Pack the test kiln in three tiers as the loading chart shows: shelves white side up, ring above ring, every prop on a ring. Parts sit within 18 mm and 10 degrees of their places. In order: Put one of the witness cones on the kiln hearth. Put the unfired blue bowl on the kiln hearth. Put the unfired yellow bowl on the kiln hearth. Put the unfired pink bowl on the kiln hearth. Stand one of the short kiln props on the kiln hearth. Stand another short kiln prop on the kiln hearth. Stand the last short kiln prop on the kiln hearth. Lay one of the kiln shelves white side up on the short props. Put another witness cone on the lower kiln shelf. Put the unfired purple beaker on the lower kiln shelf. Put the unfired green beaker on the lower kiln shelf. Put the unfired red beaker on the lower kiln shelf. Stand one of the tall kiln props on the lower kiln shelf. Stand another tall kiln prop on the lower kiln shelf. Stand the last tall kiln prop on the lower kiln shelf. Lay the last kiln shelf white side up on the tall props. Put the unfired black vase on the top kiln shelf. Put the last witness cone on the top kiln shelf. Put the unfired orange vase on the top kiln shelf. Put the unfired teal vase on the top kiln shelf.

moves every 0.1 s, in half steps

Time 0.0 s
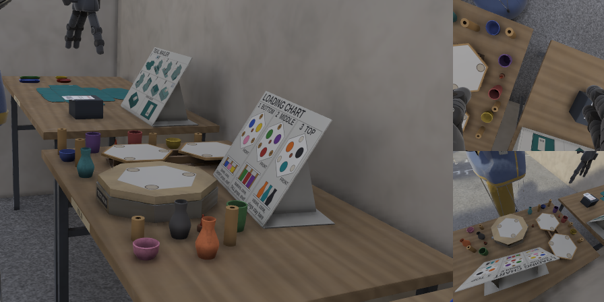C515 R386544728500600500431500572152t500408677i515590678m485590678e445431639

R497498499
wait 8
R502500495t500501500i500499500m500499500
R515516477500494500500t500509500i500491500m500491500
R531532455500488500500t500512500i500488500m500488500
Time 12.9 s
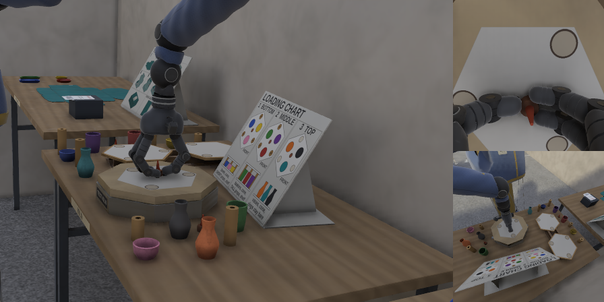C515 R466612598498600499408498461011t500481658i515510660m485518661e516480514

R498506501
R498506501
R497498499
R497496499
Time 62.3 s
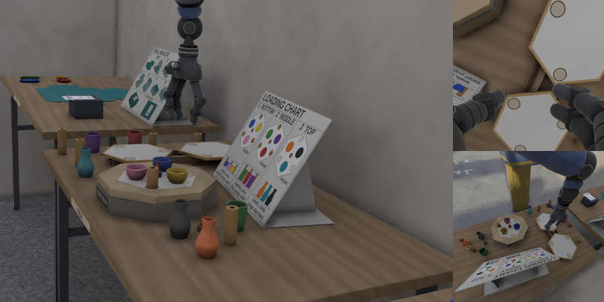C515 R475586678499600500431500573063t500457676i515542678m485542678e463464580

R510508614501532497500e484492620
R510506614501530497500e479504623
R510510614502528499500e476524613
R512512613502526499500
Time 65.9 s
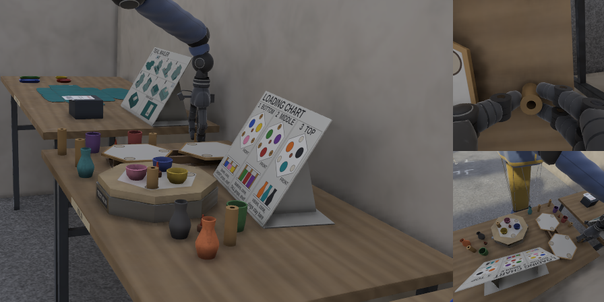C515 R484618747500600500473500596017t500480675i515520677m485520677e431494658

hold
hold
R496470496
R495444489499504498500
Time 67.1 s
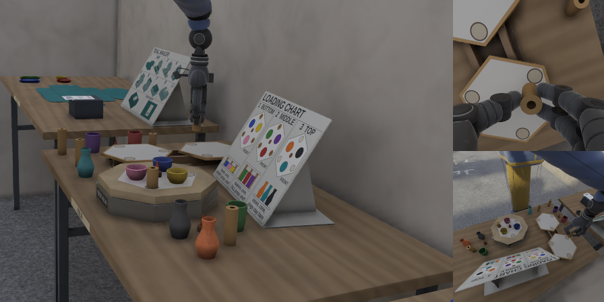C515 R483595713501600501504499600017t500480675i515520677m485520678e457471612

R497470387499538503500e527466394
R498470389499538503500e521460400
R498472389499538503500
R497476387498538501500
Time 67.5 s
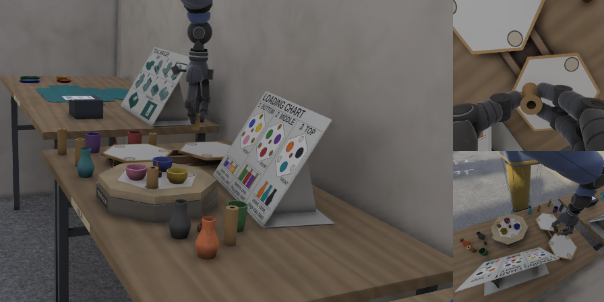C515 R483589689501600501530499595017t500480675i515520677m485520678e462465589

R498478389498538501500
R498476389498540501500e502478403
R498478389499540503500e497462405
R498480389499538503500e494470403
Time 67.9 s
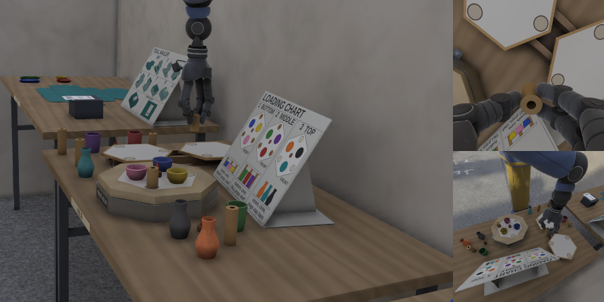C515 R483585666501600500556499583017t500480675i515520677m485520678e463460566

R500484388498536501500
R499488386498536501500
R498490389498534501500
R497494387498534501500e480508398
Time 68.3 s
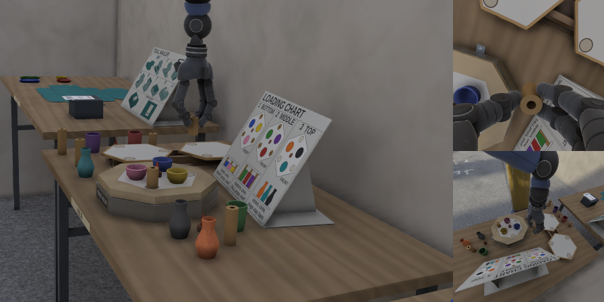C515 R483583642501600500576499566017t500480675i515520677m485520678e460459542

R497500387498532501500e476506398
R498508389500528500500e471508398
R498520394500524500500
R498530403498522501500
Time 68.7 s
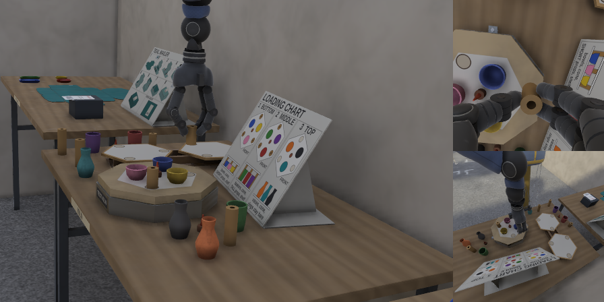C515 R484585618501600501588499548017t500480675i515520677m485520678e454461521

R496546426498518501500
R498556452498512501500
R498552479
R497542495
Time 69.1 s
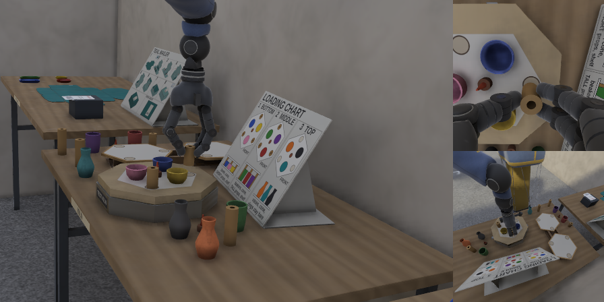C515 R484596607500600500592500540017t500480675i515520677m485520678e452467513

R496522502
R496506502
hold
hold
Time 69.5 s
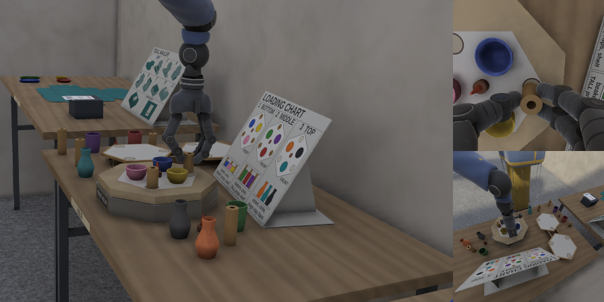C515 R484599607500600500592500540017t500480675i515520677m485520678e452469513

hold
hold
R498494505
hold
hold
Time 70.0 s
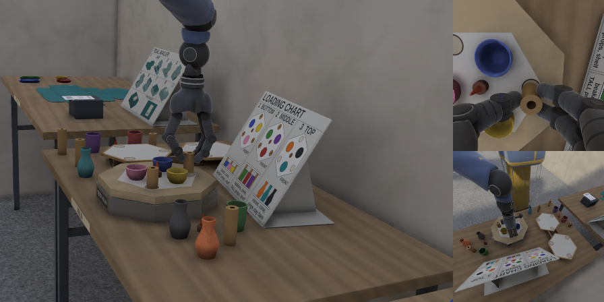C515 R484599607500600500592500540017t500480675i515520677m485520678e452469514

hold
R498498501
R498502501
R499506503
R499506503
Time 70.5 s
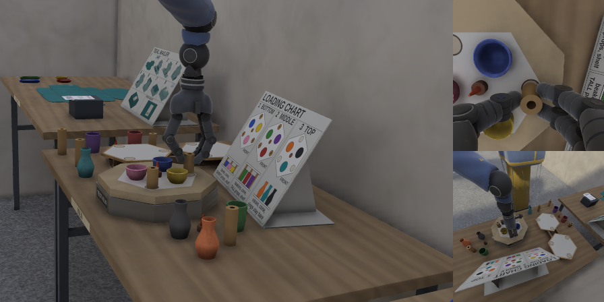C515 R484600607500600500592500540017t500480675i515520677m485520678e452470514

R499506503
R498506501
R496506500
R496506500
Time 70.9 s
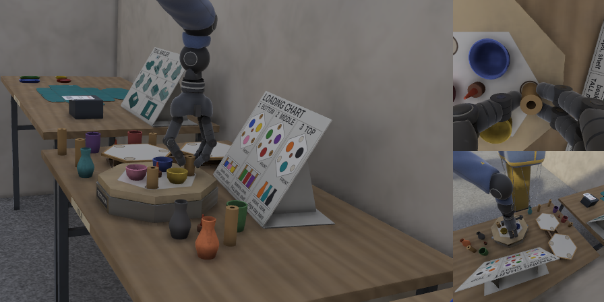C515 R484602608500600500592500540017t500480675i515519677m485520678e453471514

R498496501
hold
hold
hold
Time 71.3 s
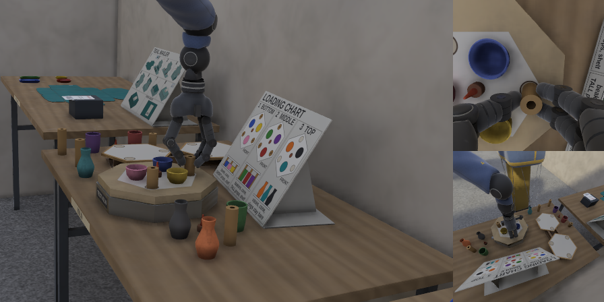C515 R484602608500600500592500540017t500480675i515519677m485520678e453471515

hold
hold
R496496500502502499500t500506498i500495498m500495498
Rt500501500i500499500m500499500
Rt500499500i500501500m500501500
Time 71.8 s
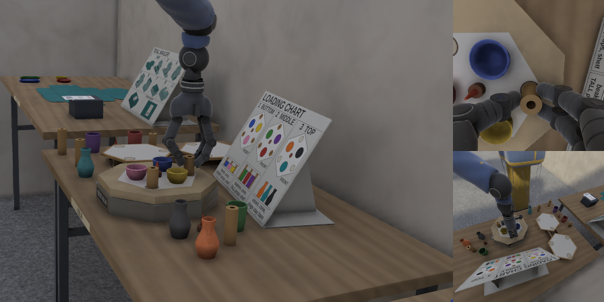C515 R484602608500600501592500539018t500480676i515520677m485520678e452471514

R498496501t500498500i500503500m500502500
Rt500497500i500504500m500504500
Rt500494500i500506500m500506500
Rt500486500i500514500m500514500
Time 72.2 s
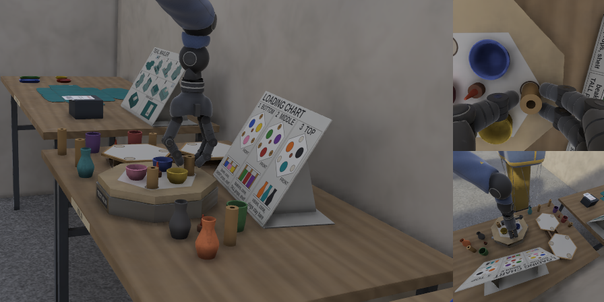C515 R484602608500600501592500539026t500476676i515524677m485524678e452471514

Rt500481500i500518500m500518500
hold
R497496499i500508500
Ri500503501
